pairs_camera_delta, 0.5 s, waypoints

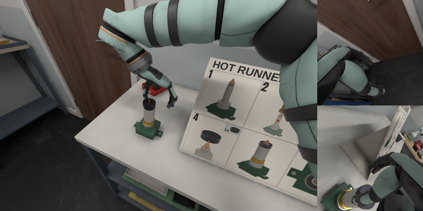R -1 -15 375, -8 75 66, 97 21 -11, 63, tips 14 -1 104, 17 76 106, 3 75 105. L -437 -44 257, -8 74 66, 23 66 -71, 51, tips 13 -7 105, 18 -71 106, 3 -71 105. Base. Head -14 24. Camera 373, 8 -75 -66

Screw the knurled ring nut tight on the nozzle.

R: position x=+26 y=+13 z=-11 rotation rx=+1.1 ry=-7.0 rz=-6.5 grip=-7 thumb thumb_x=-3 thumb_y=+7 thumb_z=+0 index index_x=+0 index_y=+0 index_z=+0 middle middle_x=+0 middle_y=+0 middle_z=+0 | L: position x=+1 y=+0 z=+0 rotation rx=+0.0 ry=-0.1 rz=+0.0 grip=-1 thumb thumb_x=+0 thumb_y=+0 thumb_z=+0 index index_x=+0 index_y=+0 index_z=+0 middle middle_x=+0 middle_y=+0 middle_z=+0 | base forward=+0 left=+0 turn_left=+0.0 | head pan=+0.1 tilt=+0.0
